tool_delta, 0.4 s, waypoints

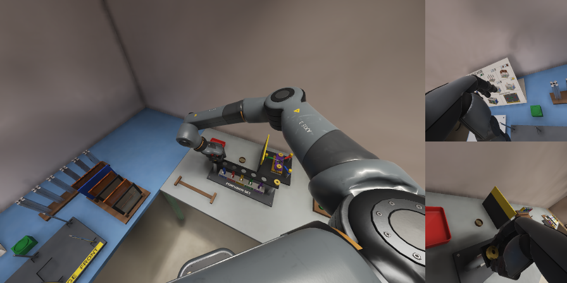R 13 581 416, 6 100 -2, 99 -5 15, 14, tips 10 31 122, 25 66 125, 6 58 122, -14 43 56. L -664 368 26, -1 100 0, 100 1 7, 96, tips 17 13 122, 29 -106 123, 6 -107 125, -18 -107 121. Base. Head -17 48. Camera 725, 0 74 67, 100 0 0

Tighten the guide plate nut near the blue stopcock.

R505500496500503458507t501497500i500503500m500503500r500500500 L501499501500500500500 B500500500
